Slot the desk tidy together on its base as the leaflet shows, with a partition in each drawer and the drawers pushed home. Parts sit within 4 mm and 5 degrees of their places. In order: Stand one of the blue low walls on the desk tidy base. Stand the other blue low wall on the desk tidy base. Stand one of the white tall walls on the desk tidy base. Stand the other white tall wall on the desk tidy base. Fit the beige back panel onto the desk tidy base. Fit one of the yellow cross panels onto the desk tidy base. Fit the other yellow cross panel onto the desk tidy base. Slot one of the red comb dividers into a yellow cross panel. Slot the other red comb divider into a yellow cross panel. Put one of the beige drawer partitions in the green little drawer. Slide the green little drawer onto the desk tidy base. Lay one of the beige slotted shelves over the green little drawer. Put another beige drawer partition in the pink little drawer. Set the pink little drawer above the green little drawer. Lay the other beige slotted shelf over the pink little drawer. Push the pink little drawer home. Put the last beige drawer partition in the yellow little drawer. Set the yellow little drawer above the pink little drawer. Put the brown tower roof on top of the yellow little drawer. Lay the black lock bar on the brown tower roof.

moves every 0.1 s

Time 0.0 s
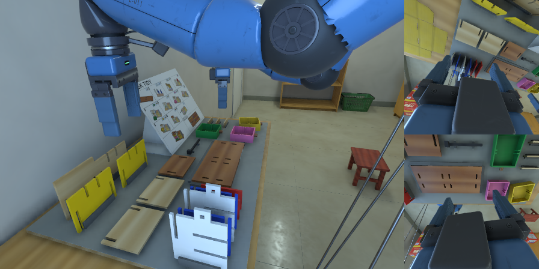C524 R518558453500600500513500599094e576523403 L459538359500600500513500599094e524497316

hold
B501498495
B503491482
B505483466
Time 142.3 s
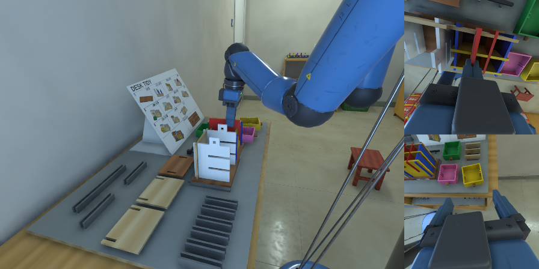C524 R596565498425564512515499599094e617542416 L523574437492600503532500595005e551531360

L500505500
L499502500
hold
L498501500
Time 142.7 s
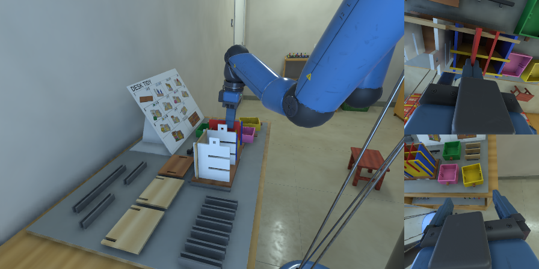C524 R596565498424564512515499599094e617542416 L522575437492600503532500595005e551531360

L498501500
L499501500
L500501500
hold
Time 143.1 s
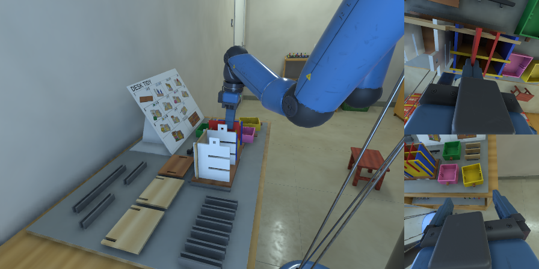C524 R596565498424564512515499599094e617542416 L522575437492600503532500595005e551531360

hold
hold
L501509500
L501517500
L500516499
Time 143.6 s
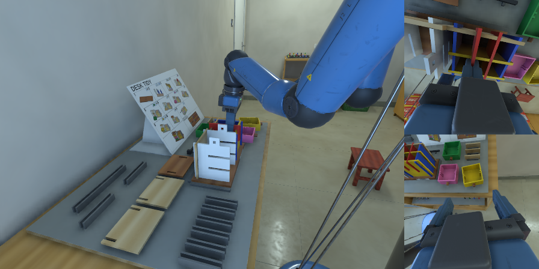C524 R596565498424564512515499599094e617542416 L522579437492600503532500595005e551532360

L500510499
L500505500
hold
L501500500
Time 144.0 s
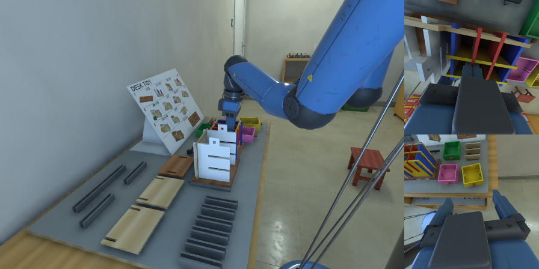C524 R596565498425564512515499599094e617542416 L522582437492600503532500595005e551532359

hold
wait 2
L500500500500500500513
hold
hold
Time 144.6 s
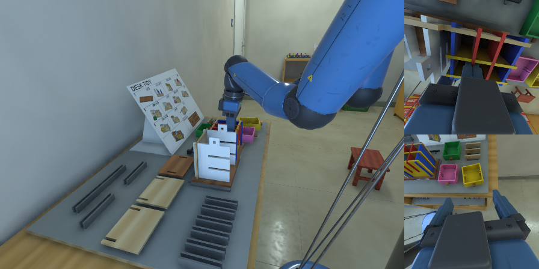C524 R596565498424564512515499599094e617542416 L522582437492600503532500595005e552532359

hold
hold
hold
L500494500
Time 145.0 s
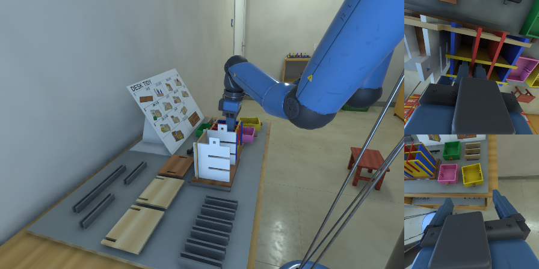C524 R596565498424564512515499599094e617542416 L522582437492600503532500595018e552532359

L500485500
L500477500
L500474499
L500480499
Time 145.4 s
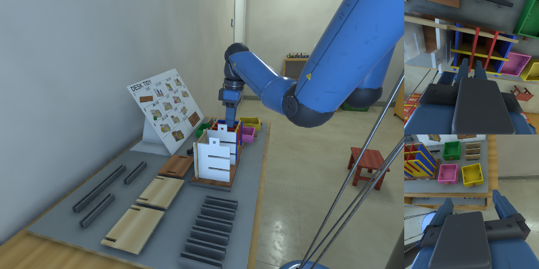C524 R596565498424564512515499599094e617542416 L522573437492600503532500595018e551531360

L500491500
hold
hold
hold
B498496501
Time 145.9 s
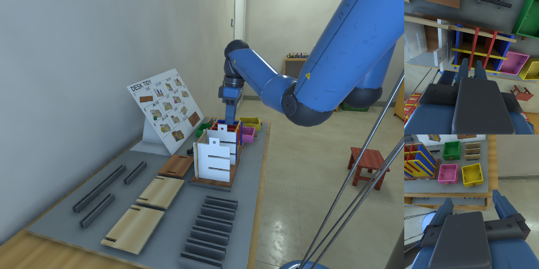C524 R596565498425564512515499599094e617542416 L522571437492600503532500595018e551531361

B495491504
B492484508
L502499501 B489478511
B485473514
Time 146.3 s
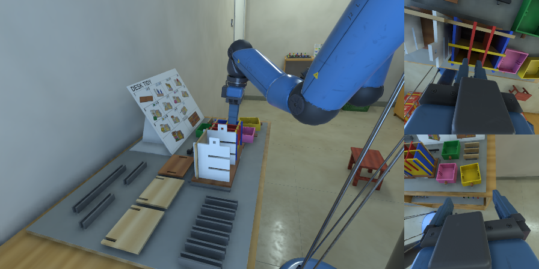C524 R598565501424565511513499599094e622542420 L526571438492600503530500595018e557531364

B483470516
B482466517
B481463518
B480462519
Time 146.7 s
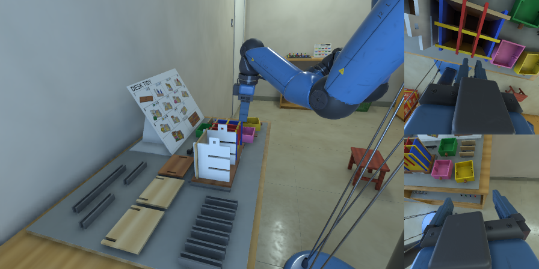C524 R606565510424564507508499600094e632542430 L537571444492600502525500597018e571531370

B480463520
B481464519
B482466518
B484469516
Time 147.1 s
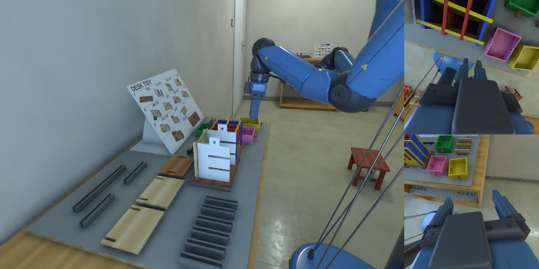C524 R612565520423564502502499600094e643542442 L547571450491600502519500598018e585531378

B486473514
B488478511
B491484508
B495491505
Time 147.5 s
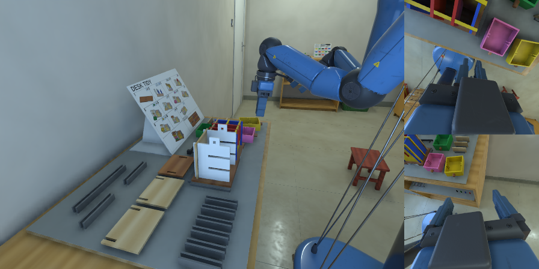C524 R616565527423564499499500600094e650542449 L553571454491600501516500599018e594531384

R499499498500500500500
hold
hold
hold
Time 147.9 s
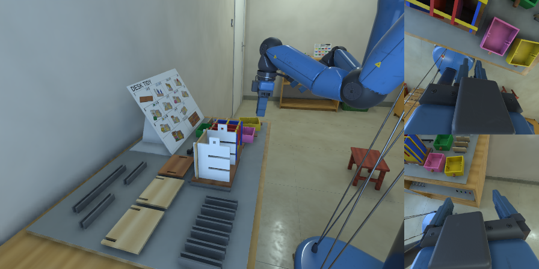C524 R616565527423564499498500600094e650542450 L553571454491600501515500599018e595531384

hold
R499500501499501500460 L501499499500502500500
R486500499496508497460 L499500486498511501500
R471500496493517494460 L497501471496520502500
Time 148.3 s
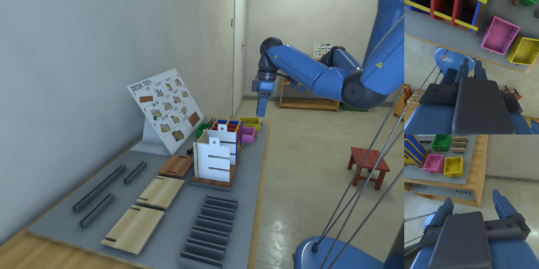C524 R613565527425566501504503600094e650542448 L553571452491600501523501597018e595532382

R461500493491522492500 L496500463495526503500
R456499493489525491460 L495499460495528503500
R456500494489526491460 L495499460494529503500
R457501495489526491460 L495498461494529503500
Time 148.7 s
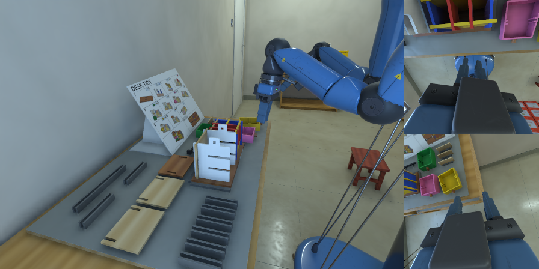C524 R594566525437576515540515590043e651542442 L550571434486599499560510579018e599537371

R457501495489526492473 L495497462494529504500
R456501495489526492500 L494496462494529504500
R456501494489526492500 L493495462494529503500
R456501492489526492500 L493495461494529503500
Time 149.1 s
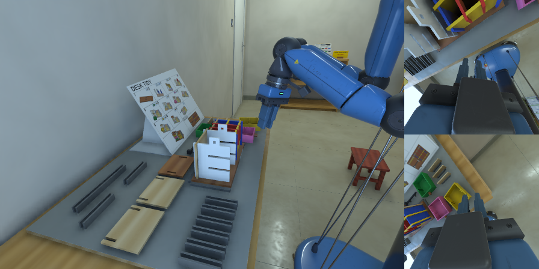C524 R575566523455587522574522564016e648542451 L547569417479598498588519544018e605541359

R456501491488526492500 L493494461494529504500
R457501492488527492500 L493492461493529504500
R458501492488526491500 L493491462493529504500
R458501490488525492500 L492490463493529503500
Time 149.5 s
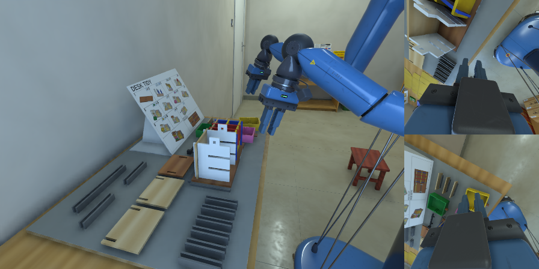C524 R555567520476595520595519525016e629538463 L543566400473596501596527500018e612542349

R459500490488525492500 L493489463493528503500
R461500490489524492500 L493489462493528503500
R465500490490521493500 L493489462493529503500
R471500491492518494500 L494489463493529503500
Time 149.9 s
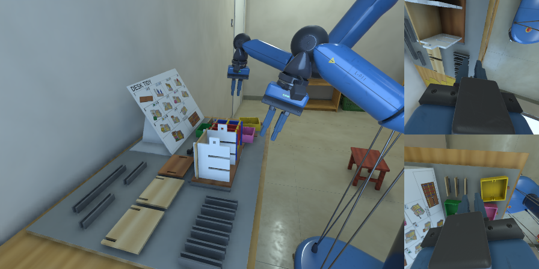C524 R538568516493599508599508487016e609529472 L539561383470595504585529456018e618542344

R477500493494514496500 L495489463493528504500
R482500494495511497500 L496489465494527503500
R488499496496507498500 L497490469494524502500
R493499498498504499500 L498491473495520502500
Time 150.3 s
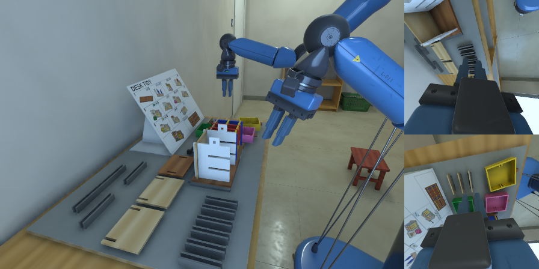C524 R530568514499600501595501470016e599521476 L537556369468594508562528427018e622542344

R497500499499502500500 L498493479496516502500
R499500500 L499495484497512502500
L499497489498509501500
L500498493498505500500
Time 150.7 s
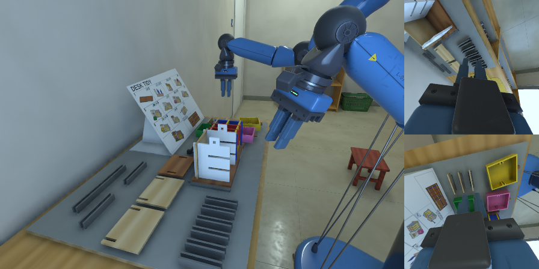C524 R528568514500600500595500467016e598520476 L536554360467594511541525412018e622542345

L500499497499502500500
hold
hold
hold
L500500499
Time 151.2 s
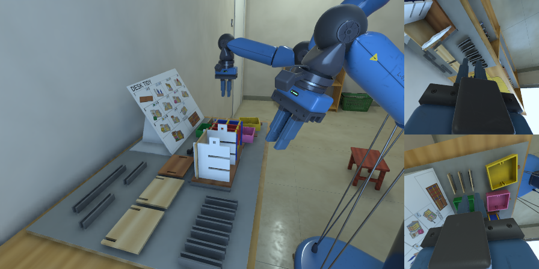C524 R528568514500600500595500468016e598520476 L536553360468594511540524412018e622542345

hold
hold
hold
R500502500 L500501499
R500507500e500507500 L500507499e500507500
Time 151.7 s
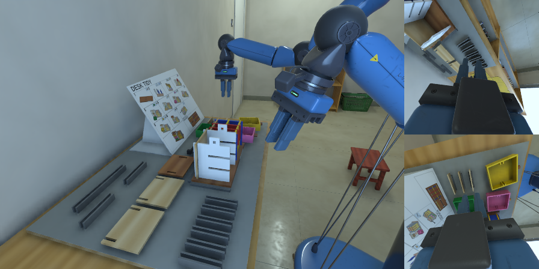C524 R528569514500600500595500468016e598520476 L536554359468594511540524412018e622542345

R500514500e500515500 L500514500e500516500
R500520500e500520500 L500520501e501520500
R500525500e500520500 L500525500e504520500
R500523500e500520500 L500523500e503520500
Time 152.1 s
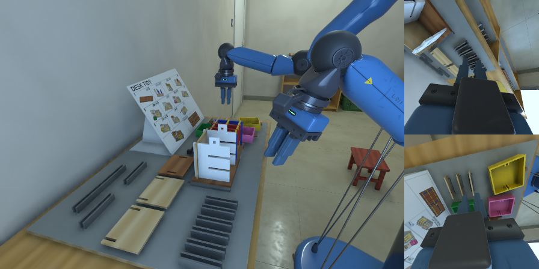C524 R528579514500600500595500468016e598528476 L536564359468594511540524412018e623550345

R501521500e500520500 L500521500e501520500
R500519500e500520500 L500519500e500520500
R500519499e500520500 L501519500e501520500
R500518500e500520500 L501518500e500520500
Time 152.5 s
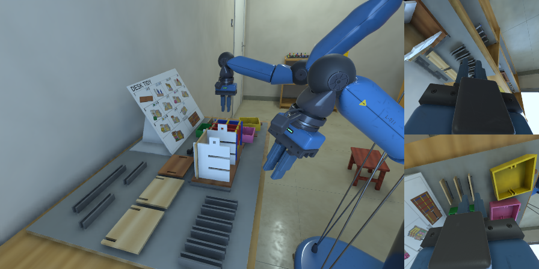C524 R528588514500600500595500468016e598537476 L536573359468594511540524412018e623558345

R500518500e500520500 L500519500e500520500
R500519500e500520500 L500519500e500520500
R500516500e500520500 L500516500e498520500
R501510500e499516500 L500510500e496517500
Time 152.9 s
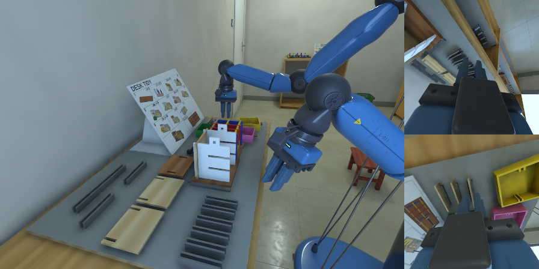C524 R528595514500600500595500468016e598546476 L536581359468594511540524412018e622567345

hold
R500500500
hold
hold
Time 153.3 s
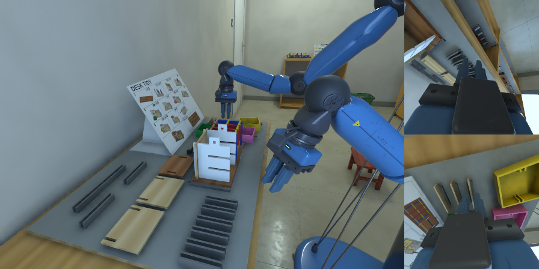C524 R528595514500600500595500468016e598548476 L536581359468594511540524412018e621569345

hold
R499507499
R499513499
R500515499
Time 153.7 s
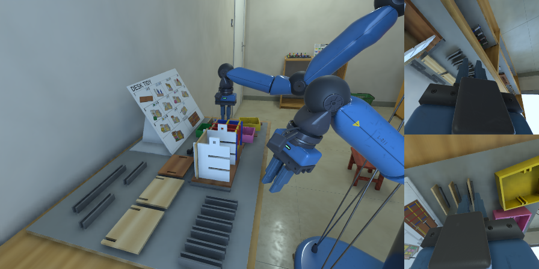C524 R528599514500600500595500468016e598548476 L536581359468594511540524412018e622569345

R500514500
R500509500
R500503500
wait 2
R500500500500500500484
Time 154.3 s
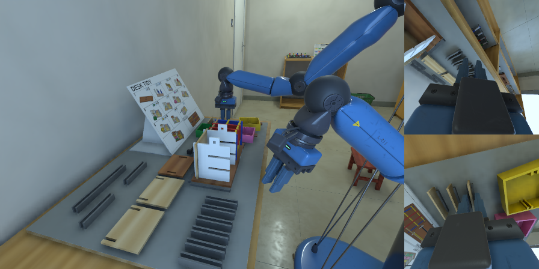C524 R528603514500600500595500468016e598548476 L536581359468594511540524412018e622569345

hold
hold
hold
hold
hold
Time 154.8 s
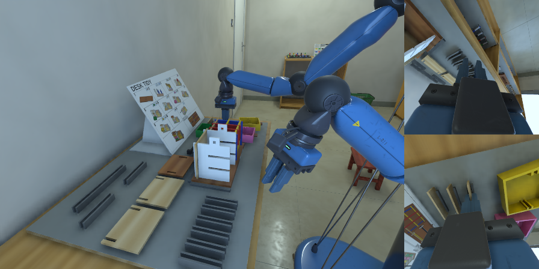C524 R528603514500600500595500468003e598548476 L536581359468594511540524412018e622569345

hold
hold
R499492498
R497479496500500501500
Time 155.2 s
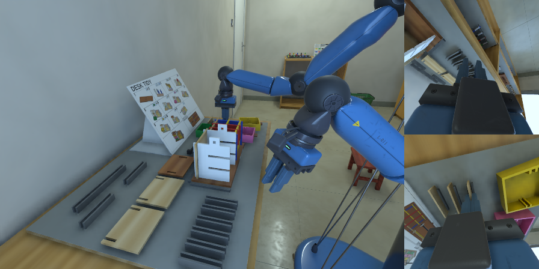C524 R528600513500600500595500467003e598548476 L536581359468594511540524412018e622569345

R489470489499499502500
R479469478498499502500
R472476468498499501500
R468488462 L500500499
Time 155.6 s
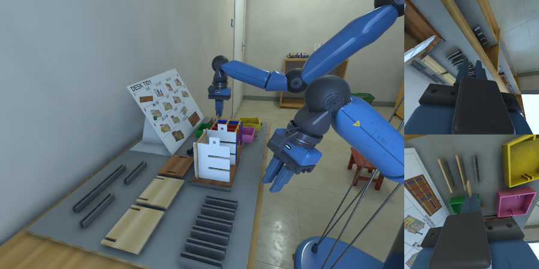C524 R517588503497600498595502469003e593544474 L536581359468594511540524412018e622569345

R469500462500500499500
R473508466501501498500
R481510475
R491507488501501500500
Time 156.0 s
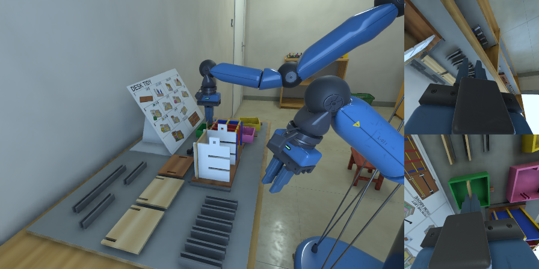C524 R507592490500600499595500468003e584537468 L536581359468594511540524412018e622569345

R498503497
R500501500
R500501500
hold
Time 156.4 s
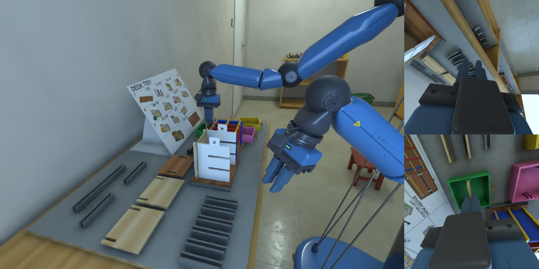C524 R506592490499600499595500467003e583537468 L536581359468594511540524412018e622569345

hold
hold
R500502500
R500504499
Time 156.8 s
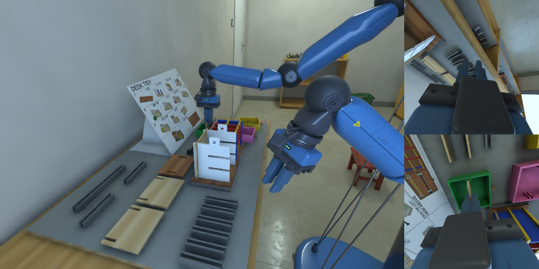C524 R506593490500600499595500467003e583537468 L536581359468594511540524412018e622569345

R500505499
R500506500
hold
hold
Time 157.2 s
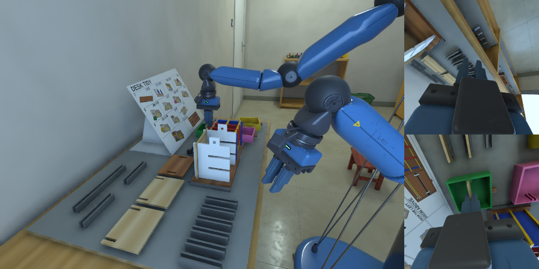C524 R506595490500600499595500467003e583537467 L536581359468594511540524412018e622569345

hold
hold
R501509500
R501517500
R500515500
